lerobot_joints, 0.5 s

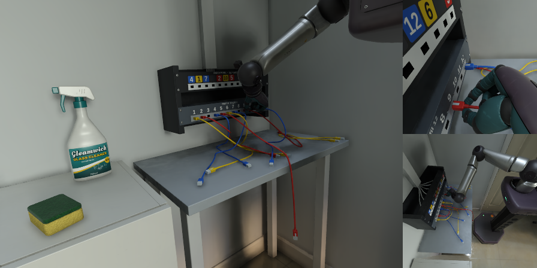R joints 37 94 55 97 35 -91 12, 604 -77 933, 70 -9 -71, -13 -99 0, 0, tips 13 40 123, 16 58 125, 6 44 69, -10 42 61, -21 40 55. Torso joints 871. Base. Camera -43 588 1031, 82 -53 -20, -56 -83 -8
{"j1.pos": 36.6, "j2.pos": 93.7, "j3.pos": 55.3, "j4.pos": 97.5, "j5.pos": 34.7, "j6.pos": -91.3, "j7.pos": 12.2, "grip.pos": 0, "thumb_x.pos": 12.6, "thumb_y.pos": 39.6, "thumb_z.pos": 122.5, "index_x.pos": 15.7, "index_y.pos": 58.3, "index_z.pos": 125.4, "middle_x.pos": 6.3, "middle_y.pos": 43.6, "middle_z.pos": 69.4, "ring_x.pos": -10.0, "ring_y.pos": 41.6, "ring_z.pos": 60.6, "little_x.pos": -21.4, "little_y.pos": 39.8, "little_z.pos": 54.7, "t1.pos": 871.1, "forward.pos": 0.0, "left.pos": 0.0, "turn_left.pos": 0.0}

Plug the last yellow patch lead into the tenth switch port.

{"j1.pos": 37.7, "j2.pos": 94.1, "j3.pos": 55.0, "j4.pos": 99.2, "j5.pos": 33.0, "j6.pos": -91.8, "j7.pos": 12.9, "grip.pos": 10, "thumb_x.pos": 15.8, "thumb_y.pos": 29.6, "thumb_z.pos": 123.9, "index_x.pos": 14.7, "index_y.pos": 64.4, "index_z.pos": 125.0, "middle_x.pos": 6.1, "middle_y.pos": 43.9, "middle_z.pos": 72.7, "ring_x.pos": -10.0, "ring_y.pos": 41.4, "ring_z.pos": 65.1, "little_x.pos": -21.2, "little_y.pos": 39.3, "little_z.pos": 59.1, "t1.pos": 871.6, "forward.pos": 0.5, "left.pos": 0.1, "turn_left.pos": 0.0}
